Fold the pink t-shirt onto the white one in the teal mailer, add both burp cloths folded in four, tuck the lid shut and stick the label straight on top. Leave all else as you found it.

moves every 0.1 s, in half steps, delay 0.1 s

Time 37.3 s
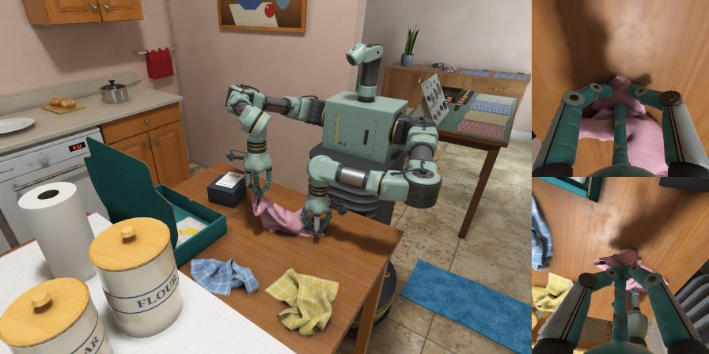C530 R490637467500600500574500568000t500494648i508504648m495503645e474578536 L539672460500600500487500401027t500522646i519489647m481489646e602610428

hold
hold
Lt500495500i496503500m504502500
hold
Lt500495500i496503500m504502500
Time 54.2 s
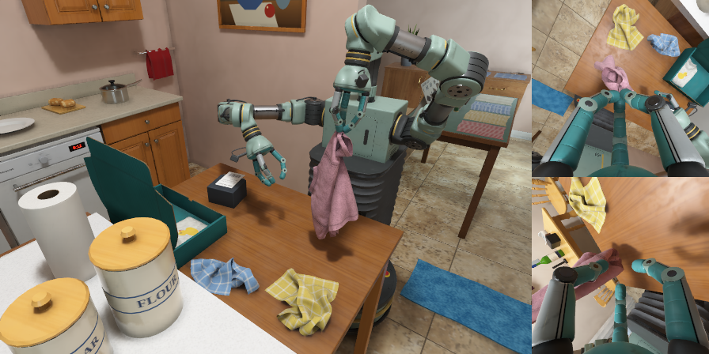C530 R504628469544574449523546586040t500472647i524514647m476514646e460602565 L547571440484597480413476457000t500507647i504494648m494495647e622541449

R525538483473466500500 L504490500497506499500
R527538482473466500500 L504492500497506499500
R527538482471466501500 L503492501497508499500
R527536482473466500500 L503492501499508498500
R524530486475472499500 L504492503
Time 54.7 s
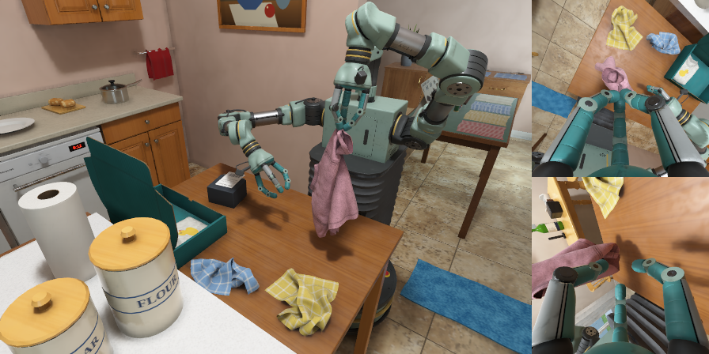C530 R509636465557564448502562579040t500472647i524514647m476514646e460612563 L548569440484596479411477462000t500507647i504494648m494495647e622540450

R519524488481478498500 L504492503500504500500
R513512494488486499500
L503496501500502500500
R504500500
L503498501
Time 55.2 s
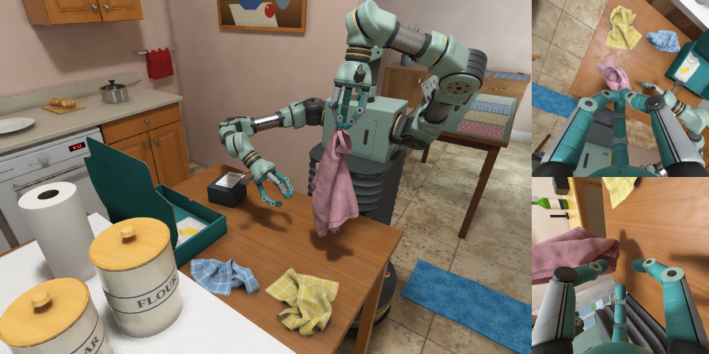C530 R512640463565557450491571570040t500472647i524514647m476514646e461619561 L547569440484596479409477464000t500508647i504494648m494495647e622540451

hold
hold
hold
hold
hold
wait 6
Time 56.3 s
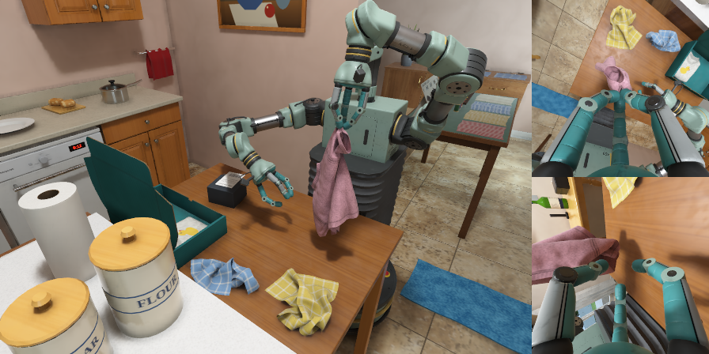C530 R512640463565557450491571570040t500472647i524514647m476514646e461619560 L547569440484597479409477464000t500508647i504494648m494495647e622540451

hold
hold
hold
hold
hold
hold
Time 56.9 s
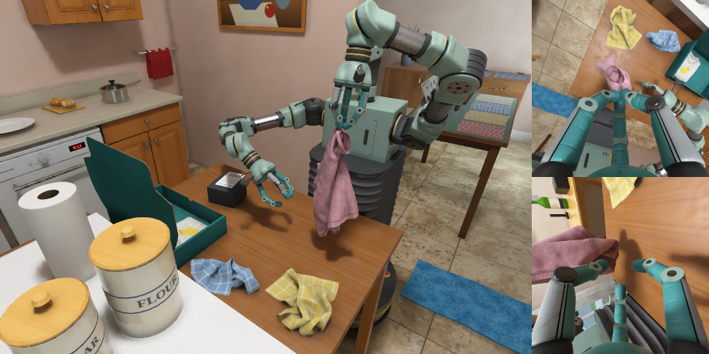C530 R512640463565557450491571570040t500472647i524514647m476514646e461619560 L547569440484597479409477464000t500508647i504494648m494495647e622540451

hold
hold
hold
hold
hold
R510502493
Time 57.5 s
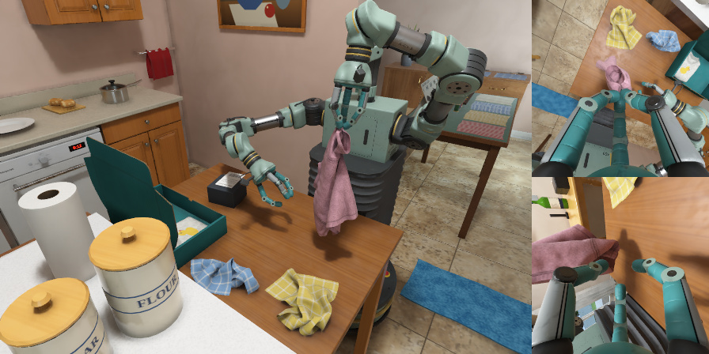C530 R512640463565557450491571570040t500472647i524514647m476514646e461619560 L547569440484597479409477464000t500508647i504494648m494495647e622540451

R519508484
R530516471497500499500
R539522462496500497500
R546526457
R547528456498500496500
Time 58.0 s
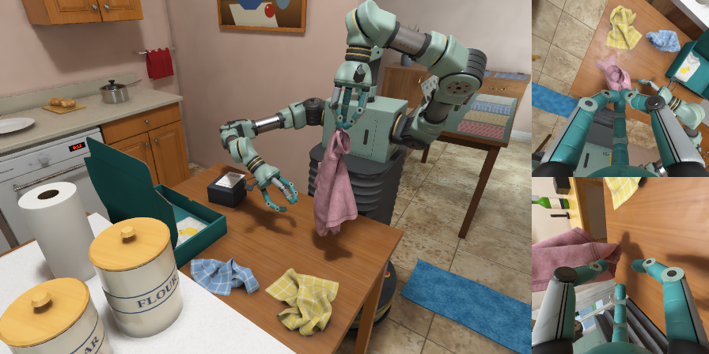C530 R517643458565556449492572569040t500472647i524514647m476514646e463621556 L547569440484597479409477464000t500508647i504494648m494495647e622540451

R546528454498500496500
R547528456497500495500
R541524462
R532518470
R520508481
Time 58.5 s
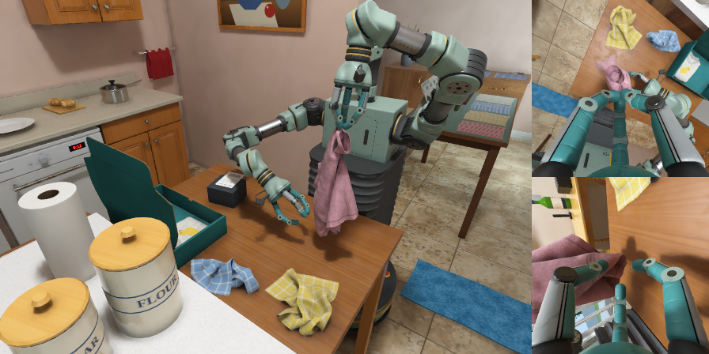C530 R525649449567554449494573568040t500472647i524514647m476514646e467626547 L547569440484597479409477464000t500508647i504494648m494495647e622540451

hold
R504500500
hold
R501498502498500501500
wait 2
R506500499
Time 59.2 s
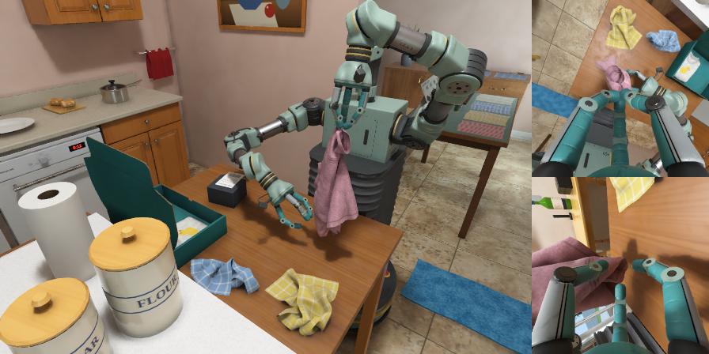C530 R527650447567553448494573568040t500472647i524514647m476514646e468627545 L548569440484597479409477464000t500508647i504494648m494495647e622540451

R510502497
R519506493
R521508489501500502500
R525510487
R526510485504500503500
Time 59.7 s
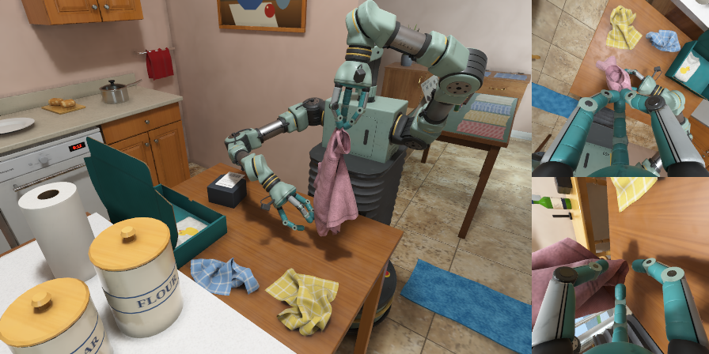C530 R530652446567554449493573568040t500472647i524514647m476514646e469628543 L548569440484597479409477464000t500508647i504494648m494495647e622540451

R526508485
R527508487502500504500
R527510487
R527510487502500504500
R527510487
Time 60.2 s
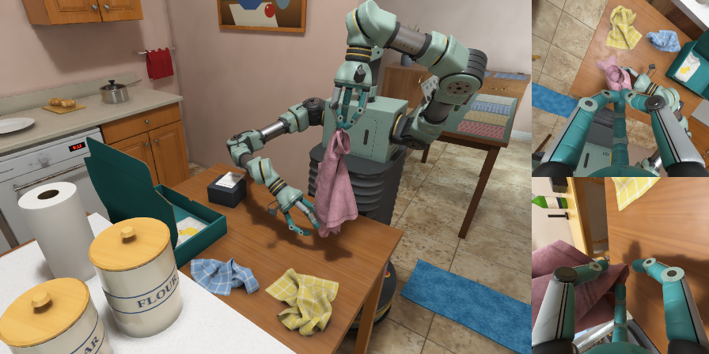C530 R534654442566556449492572569040t500472647i524514647m476514646e471628538 L548569440484597479409477464000t500508647i504494648m494495647e622540451

R525510487502500504500
R521508489
R518506491
R511502495
hold
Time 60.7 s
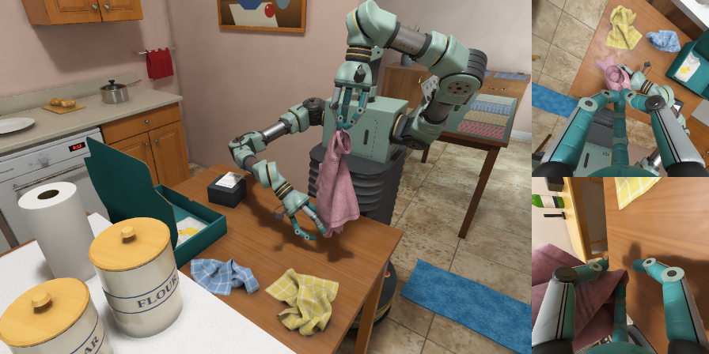C530 R539657439565557450491571570040t500472647i524514647m476514646e474629534 L548569440484597479409477464000t500508647i504494648m494495647e622540451

hold
hold
hold
hold
hold
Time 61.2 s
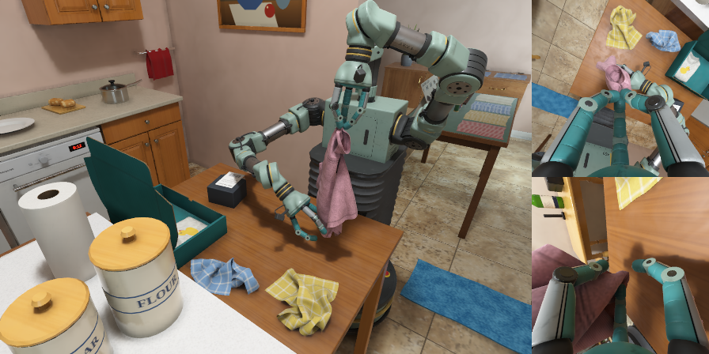C530 R539657439565557450491571570040t500472647i524514647m476514646e474629534 L548569440484597479409477464000t500508647i504494648m494495647e622540451

hold
hold
hold
hold
hold
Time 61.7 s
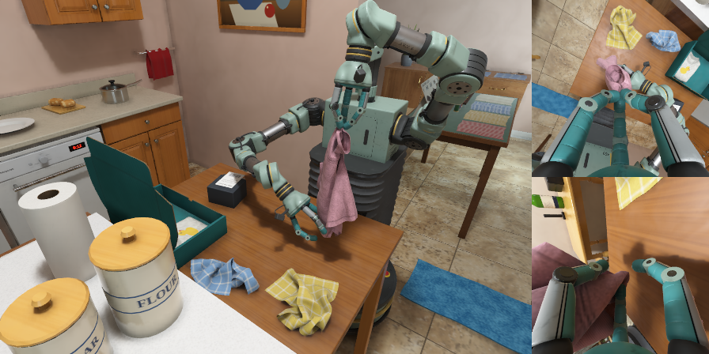C530 R539657439565557450491571570040t500472647i524514647m476514646e474629534 L548569440484597479409477464000t500508647i504494648m494495647e622540451

Rt500501500i499500500
R504496503t500505500i495498500m503498501
R507494501t500505500
R511492499t500505500i495497500m504498500
R513492500t500505500i496497500m505497500
R512492501t500505500i496497500m505497500
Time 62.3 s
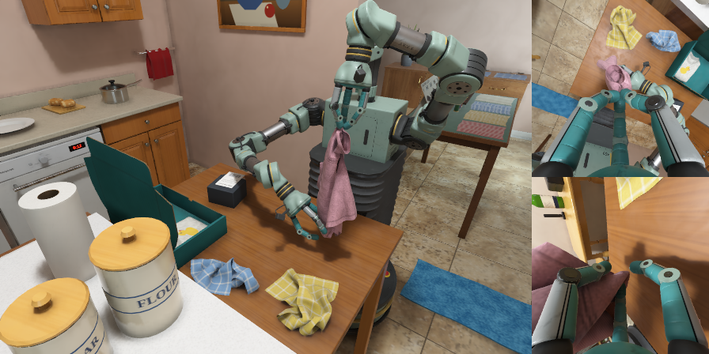C530 R540656439565557450491571570031t500477647i520512647m479513647e474629533 L548569440484597479409477464000t500508647i504494648m494495647e622540451

R510492502t500505500i495497500m505497500
Rt500505500i495497500m505497500
Rt500505500i495497500m505497500
Rt500505500i495497500m505497500
Rt500505500i495497500m505497500
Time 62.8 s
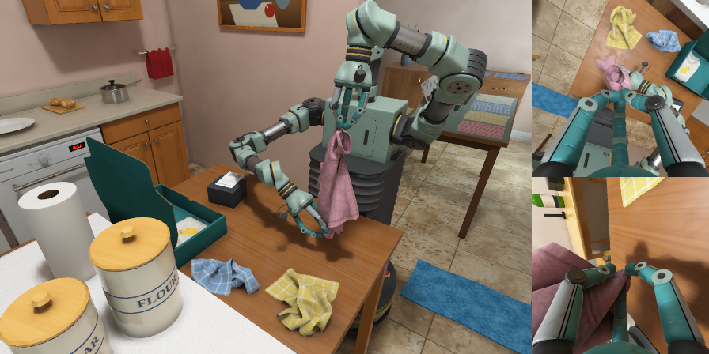C530 R541656439565557450491571570016t500485647i514508647m486509647e474628532 L548569440484597479409477464000t500508647i504494648m494495647e622540451

Rt500505500i495497500m505497500
Rt500505500i495497500m505497500
Rt500505499i495497499m506497499
Rt500506499i494497499m506496499
Rt500507499i493496499m507496499
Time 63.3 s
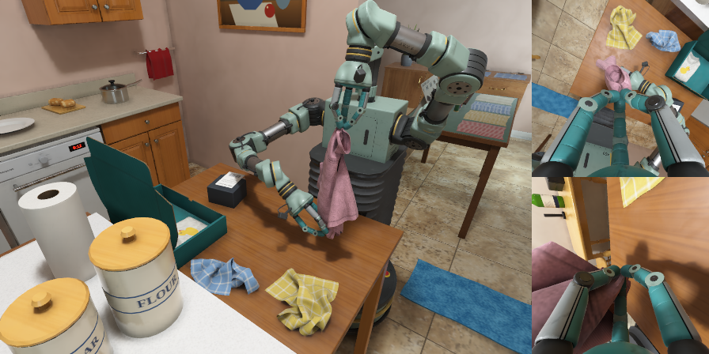C530 R541656439565557450491571570003t500491647i508504648m491505648e474628532 L548569440484597479409477464000t500508647i504494648m494495647e622540451

Rt500502499m503498498
Rt500509495i489493493m512493493
Rt500521487i474485480m527484480
Rt500531479i464479466m538479466
Rt500533476i462478461m541477461
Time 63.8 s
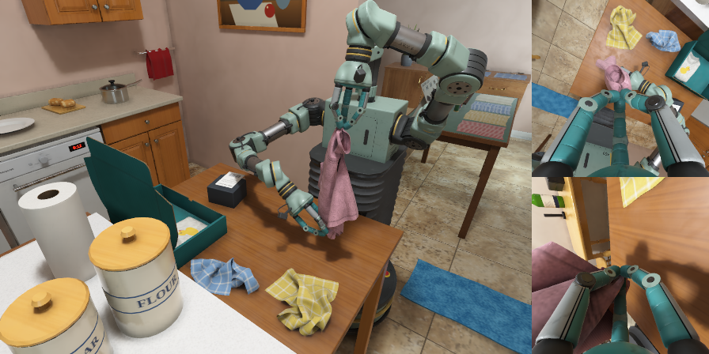C530 R541656439565557450491571570001t500492648i506503648m491505649e474628532 L548569440484597479409477464000t500508647i504494648m494495647e622540451

Rt500533476
Rm540477461
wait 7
R493490508502502504500 L502502504
R483482515504502504500 L502510504
R470472524507500510500 L502518504500498500500
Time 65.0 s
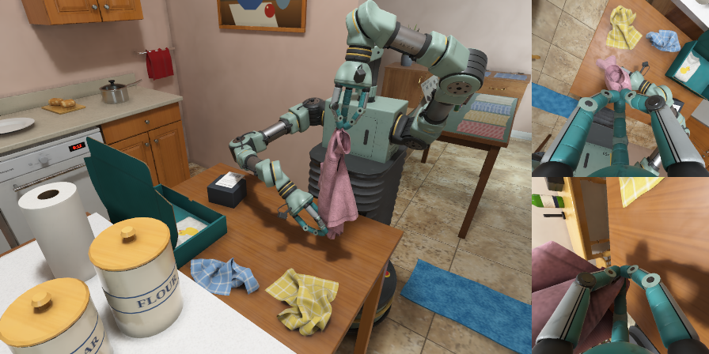C530 R541655439564558450491571570000t500493647i506503648m492505648e474628533 L548569440484597479409477464000t500508647i504494648m494495647e622540451

R461464533511500513500 L501524502501496502500
R453456539512500514500 L501526502
R451452540512500514500 L503526501501496502500
R452450542510500515500 L504522503
R454450541511500517500 L503520501500496500500
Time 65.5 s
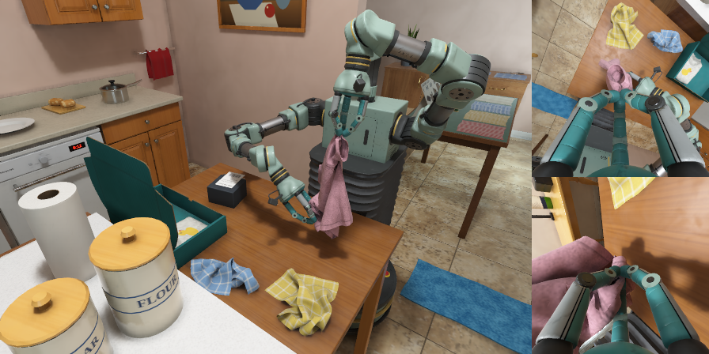C530 R532648446559566454485565575000t500493647i506503648m492505648e470618537 L548574440484597480410477462000t500508647i504494648m494495647e622542448

R454450541511500517500 L501516502500496500500
R454448541509500518500 L501512502501496502500
R453448539507502519500 L502510504501496502500
R454448541508502521500 L503510501
R455448540508502521500 L503508501500496500500
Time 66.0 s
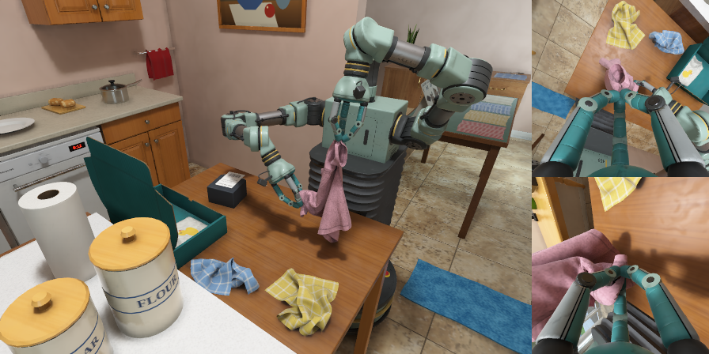C530 R521638454550576458478558579000t500493647i506503648m492505648e466606543 L547578440484597479411477460000t500508647i504494648m494495647e623545446

R457446539508502521500 L503508501500496500500
R457444539507502519500 L503506501501496502500
R457444539507502519500 L501506502501496502500
R459442538508502521500 L501506502
R462440535508504521500 L502506504500496500500e493512490
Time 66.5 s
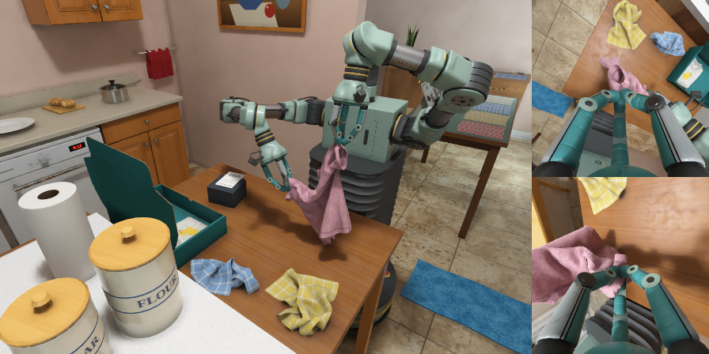C530 R512628462538584462472550582000t500493647i506503648m492505648e464593549 L547580440484597479413476457000t500508647i504494648m494495647e623546445

R465438533508504521500 L504506503
R468436534510502520500 L504504503501496502500
R471432532509502522500 L503506501501496502500
R473430531511502526500 L503504501501496502500
R477428530510504529500 L503504501501496502500
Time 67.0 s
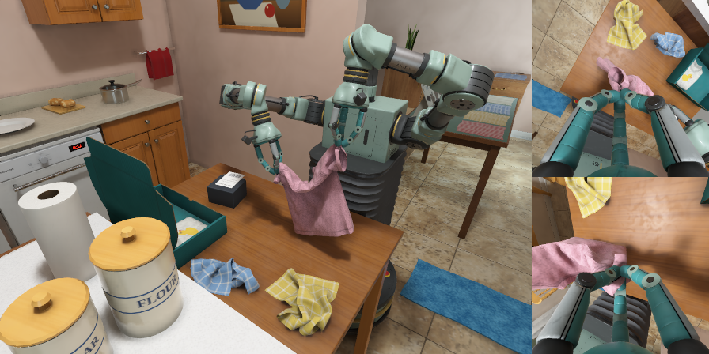C530 R504616469525591466467540585000t500493647i506503648m491505648e466581553 L548581440484597479414476455000t500508647i504494648m494495647e623547443

R479426529510504529500 L503504501501496502500
R482426527510504529500 L503504501500496500500
R481426525509504527500 L503504501500494500500
R483424524509504527500 L501504502
R485424523509504527500 L502504504501496502500
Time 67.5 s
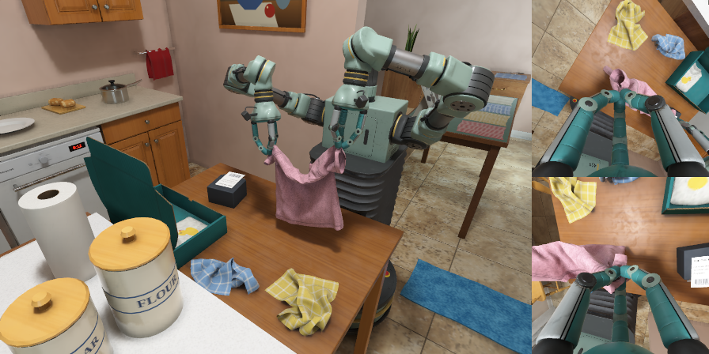C530 R499601475505596473462527589000t500493647i506503648m491505648e471565555 L548583440484597479416476452000t500508647i504494648m494495647e623548443

R488422521507504528500 L502502504501496502500
R492424520509504527500 L504502503501496502500
R493434517507502523500
R496448513506502517500 L503500501500498500500
R497468508504502512500 L501500502500498500500
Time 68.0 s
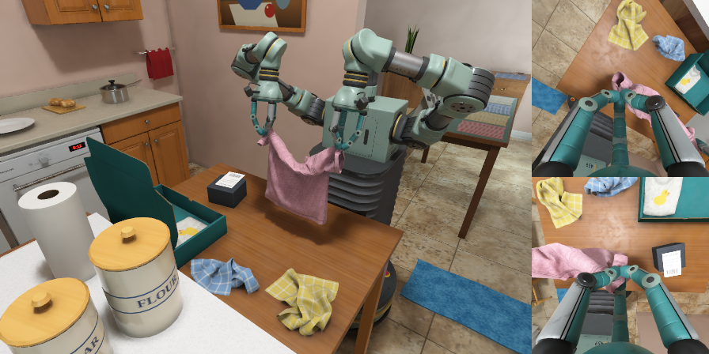C530 R496587479488597478461515591000t500493647i506503648m491505648e480551555 L548583440484597479417475450000t500508647i504494648m494495647e623549442

hold
R501492502 L501498502
hold
hold
hold
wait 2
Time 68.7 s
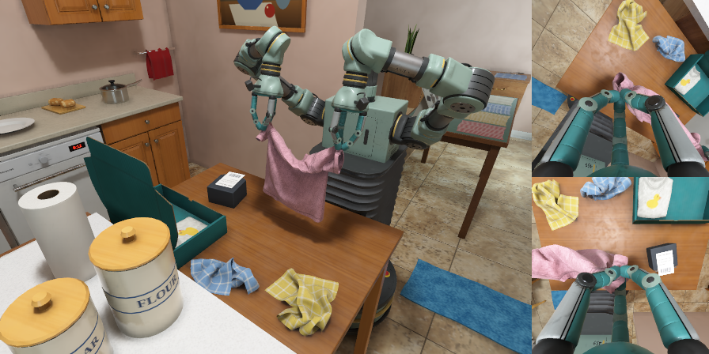C530 R495584479484597480461513591000t500493647i506503648m491505648e483547556 L548584440484597479417476449000t500508647i504494648m494495647e623549442

hold
hold
hold
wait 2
R492498497 L494498496
R481498494498500501500 L485498492499500503500
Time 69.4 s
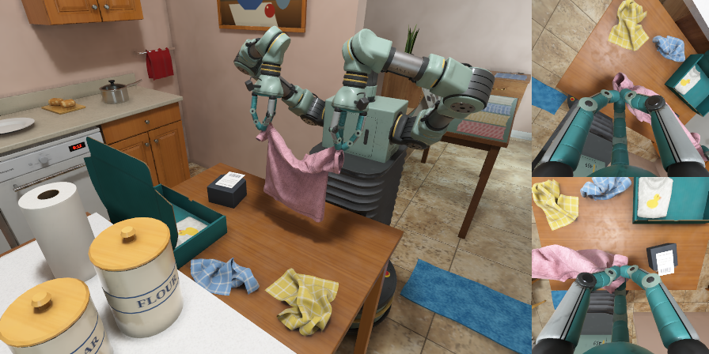C530 R495584479484597480461513591000t500493647i506503648m491505648e483547555 L548584440484597479417476449000t500508647i504494648m494495647e623549442

R466500486496500502500 L471500483497500504500
R454502480495500503500 L459502476496500504500
R449506474496500504500 L454506471495500503500
R446508473496500504500 L451508469495500503500
R447510471494500505500 L453510468493500504500
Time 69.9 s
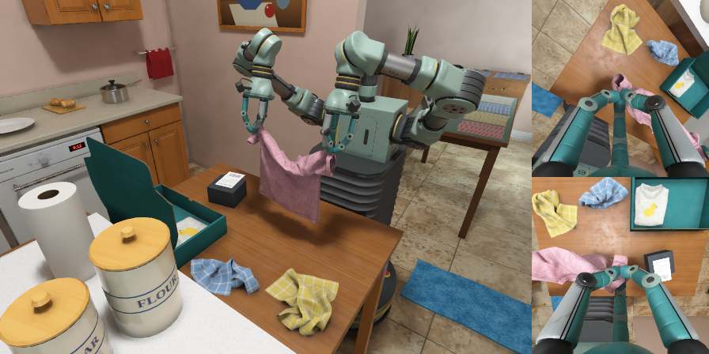C530 R487585475483596477461514591000t500493647i506503648m491505648e482549555 L540584436482596477418473450000t500508647i504494648m494495647e618550442

R449512470494500505500 L455512464494500505500
R452514466494500505500 L457514463494500505500
R453516465494500505500 L460518460494500505500
R458518461494500505500 L462520459494500505500
R460520460494500505500 L465520457494500505500
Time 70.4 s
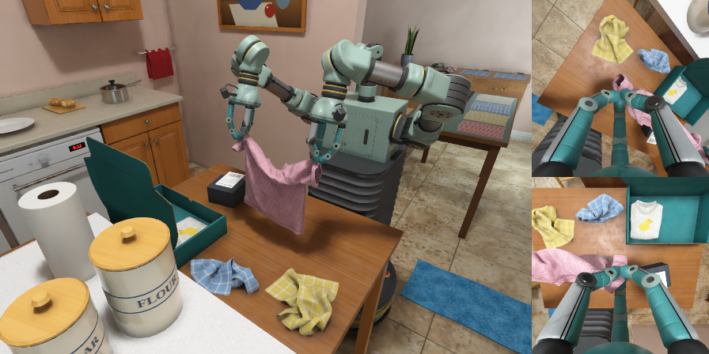C530 R476588468480594474460516590000t500493647i506503648m491505648e481552552 L531588428480594474419469451000t500508647i504494648m494495647e611553443

R463524458494500505500 L467522456494500505500
R466526459494500505500 L469524455494500505500
R467528461494500505500 L471530456494500505500
R470532462493500504500 L472532458494500505500
R473538464493500504500 L477538462494500505500
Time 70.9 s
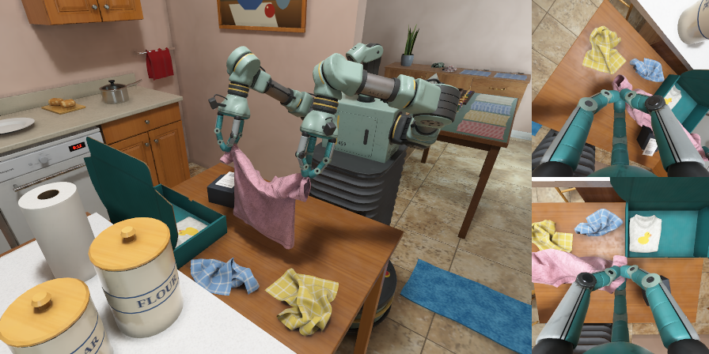C530 R468594460477593470460519590000t500493647i506503648m492505648e480557546 L523593418477593470420464452000t500508647i504494648m494495647e605557441

R478544469494500505500 L479544468494500505500
R486550480494500505500 L487552479
R495556489 L495556489496500504500
R499560498 L501560497
R504560503 L504560503498500501500
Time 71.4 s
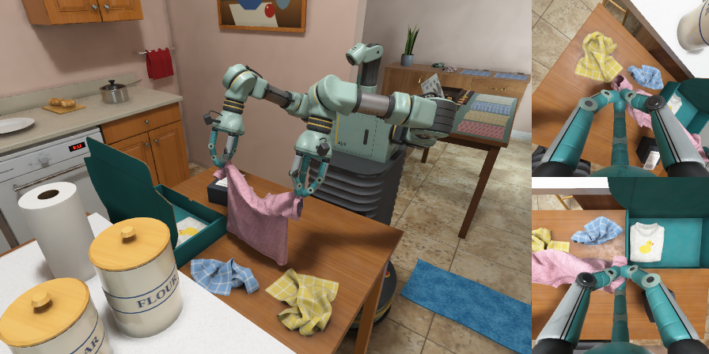C530 R464604454474591467459521589000t500493647i506503648m492505648e477563543 L519604413474591467421460453000t500508647i504494648m494495647e603564438

R507558510502500499500 L509558509502500499500
R513554518504500496500 L515554517504500496500
R521544529506500495500 L525546528506500495500
R529536539506500495500 L532536538506500495500
R534530546506500495500 L538530544507500496500
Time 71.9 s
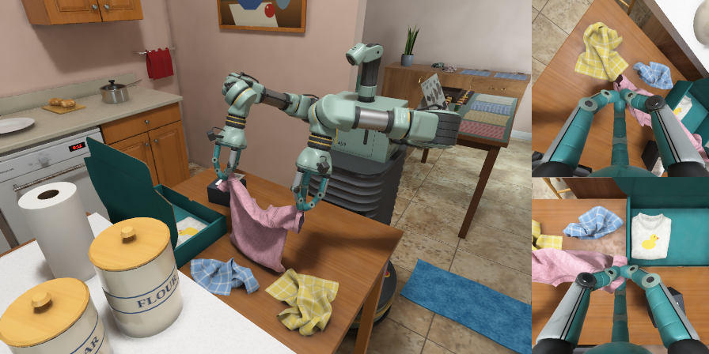C530 R466616457476592469460520589000t500493647i506503648m491505648e473569545 L522615415476592469420463453000t500508648i504493648m494495647e606570434

R534526550 L539526546507500496500
R536526549504500496500 L539528546506500495500
R535528547506500495500 L538530544506500495500
R533532544508500494500 L535532543506500495500
R530534543508500494500 L534534541506500495500
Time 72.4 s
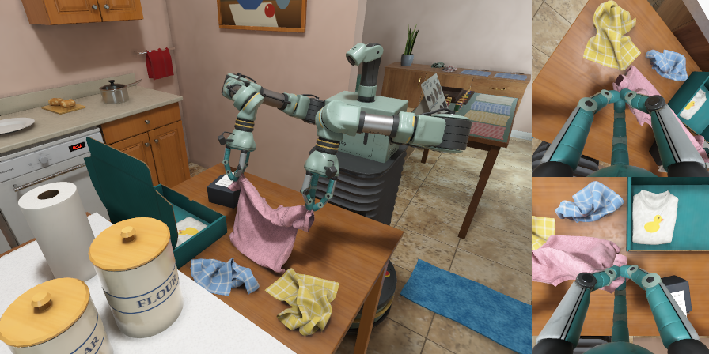C530 R473622467479594472460518590000t500493647i506503648m491505648e469571551 L529622425479594472419467451000t500508647i504494648m494495647e611572431

R532536542507500496500 L534536541506500495500
R532538542507500496500 L534538541506500495500e512528487
R532538542506500495500 L534538541509500496500
R530538541508500494500 L533538539509500496500
R530538541508500494500 L532538538508500494500
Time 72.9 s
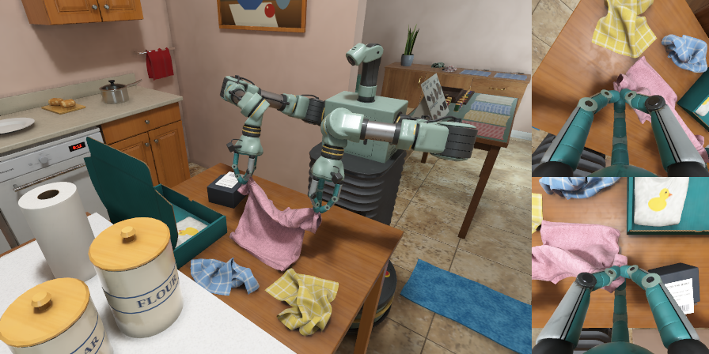C530 R479630475482596477461515591000t500493647i506503648m491505648e467574555 L536630433482596477418472450000t500508647i504494648m494495647e614576429

R531538540506500495500 L530540538506500495500
R531540540506500495500 L531538540506500495500
R531538540506500495500 L531540540506500495500
R530538541508500494500 L533538539508500494500
R532536542508500494500 L533538539508500494500
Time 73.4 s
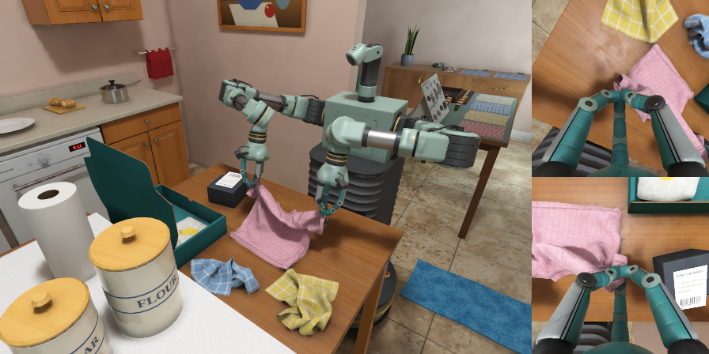C530 R485639483486597481461512591000t500493647i506503648m491505648e465578558 L542638441486597481417478449000t500508647i504494648m494495647e616581427

R532536542508500494500 L534536541508500494500
R533536544507500496500 L534536541506500495500
R531534545507500496500 L535534543506500495500
R531532545507500496500 L537534542506500495500
R532532546508500494500 L537532542507500496500
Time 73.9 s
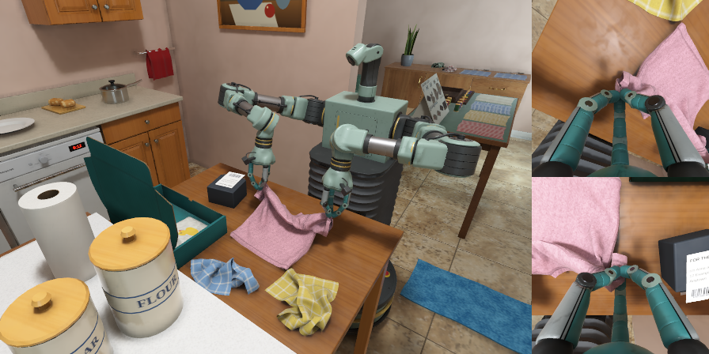C530 R491647492489598486462509592000t500493647i506503648m491505648e463582561 L549646449490598486416484448000t500508647i504494648m494495647e617586426

R532532546508500494500 L537530542507500496500
R532530546506500495500 L538530544507500496500
R534530546506500495500 L538528544506500495500
R535530547506500495500 L539528546508500494500
R533528548506500495500 L538528544508500494500
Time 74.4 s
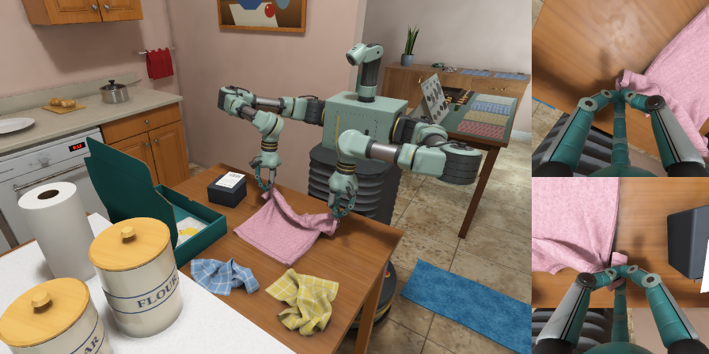C530 R499654502493599491462506592000t500493647i506503648m491505648e462587564 L557654458493599491416489447000t500508647i504494648m494495647e619592424

R533526548506500495500 L538528544506500495500
R532526546506500495500e498512505 L538526544506500495500
R530522541507500496500e496512504 L532522538
R523516533505500497500e497506504 L527516531505500497500
R514508520 L518510518
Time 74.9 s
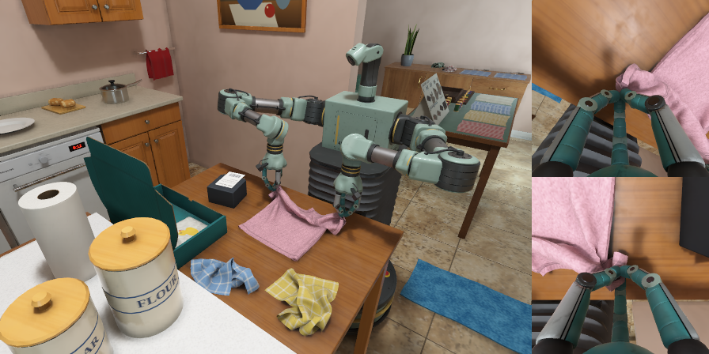C530 R504659511496600495462503592000t500493647i506503648m491505648e461589565 L563659466496600495416494447000t500508647i504494648m494495647e619596424

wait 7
L501498502
hold
hold
hold
R502500504 L505500506
R502502504 L510500511
